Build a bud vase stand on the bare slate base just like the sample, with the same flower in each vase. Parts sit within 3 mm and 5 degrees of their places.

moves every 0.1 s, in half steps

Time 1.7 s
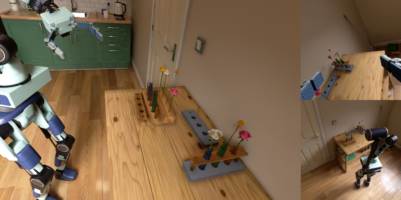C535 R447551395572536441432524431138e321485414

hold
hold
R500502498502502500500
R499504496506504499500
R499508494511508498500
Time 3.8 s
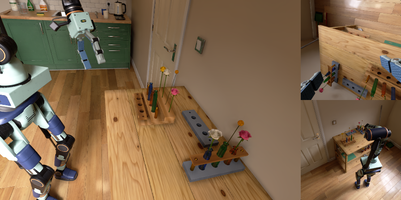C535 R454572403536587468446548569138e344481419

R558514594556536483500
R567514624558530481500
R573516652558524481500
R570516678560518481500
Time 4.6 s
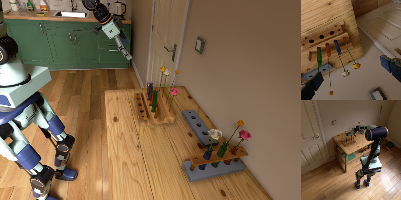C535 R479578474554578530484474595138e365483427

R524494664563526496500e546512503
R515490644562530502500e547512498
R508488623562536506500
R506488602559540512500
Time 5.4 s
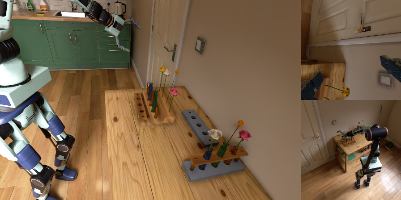C535 R481576514568557546541419542138e385489424

R464510521538546539500e539520470
R451514512534546540500e535520469
R438516506531546546500e534520467
R432518497530552552500e538524466
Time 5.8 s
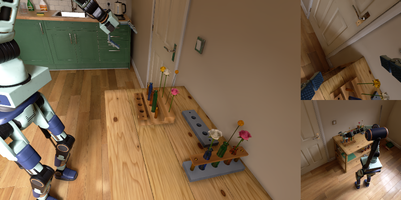C535 R469578516562569537576436493138e393493417

R440520484531562556500e548534465
R461524475532568554500e553540470
R492524472526564541500e552540482
R510524473520560530500e546540493
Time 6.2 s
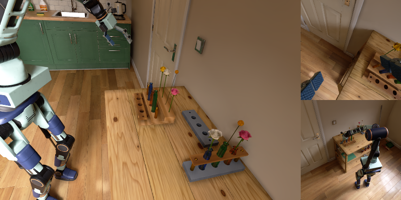C535 R463583510550583526577471443138e403501411

R520526475517558523500e543538499
R524528476514554516500e538534502
R527528474512550512500e534532503
R528528476511546508500e530530505
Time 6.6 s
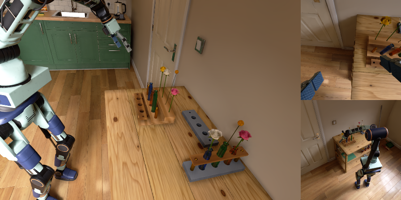C535 R468589505548587515550488414138e412509411

R526528476509544508500e527528506
R524526476509542506500e525526508
R522526479508540503500e523526508
R519524481506536503500e521524509
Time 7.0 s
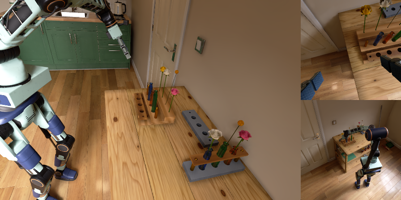C535 R473595500547588506520495402138e417515412

R517522483506530503500e517520507
R515520484504528501500e515518507
R512518486504524501500e513518506
R508516489502520500500e510514504
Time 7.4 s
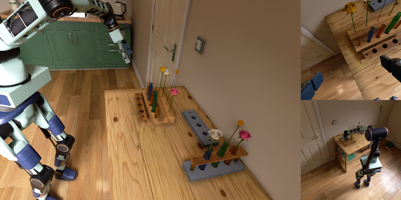C535 R476599496546589499500499400138e421519414

R508512491502516500500e507510505
R505508493502512500500e506508503
R503506494502508500500e504506501
R503504496500504498500e502504500
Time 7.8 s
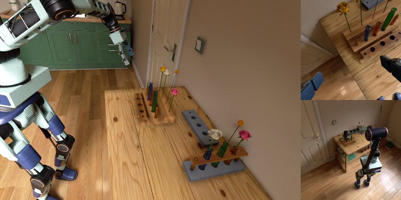C535 R477601495546589496492500400138e422521414

hold
R500500500
hold
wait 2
B502498502
